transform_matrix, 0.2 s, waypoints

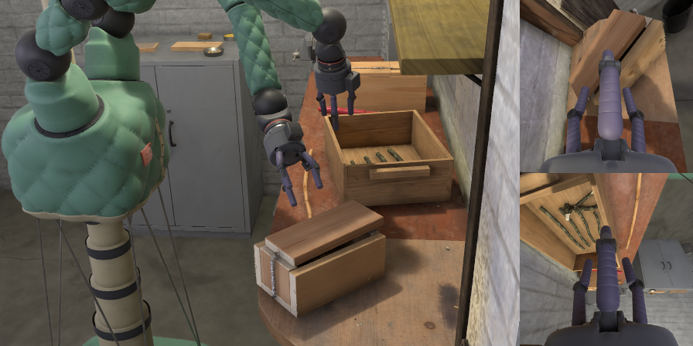R 648 22 213, 4 30 -95, -84 -50 -20, 60. L 600 -255 155, 40 -79 -47, -92 -33 -23, 67. Camera 793 -1398 762, -21 87 -44, 98 21 -5
right matrix: 0.537 -0.843 0.040 0.648 -0.810 -0.502 0.304 0.022 -0.236 -0.196 -0.952 0.213; gripper: 0.060
left matrix: -0.027 -0.918 0.397 0.600 -0.521 -0.326 -0.789 -0.255 0.853 -0.228 -0.470 0.155; gripper: 0.067

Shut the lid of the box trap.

left matrix: -0.028 -0.918 0.395 0.600 -0.522 -0.323 -0.789 -0.253 0.852 -0.228 -0.471 0.156
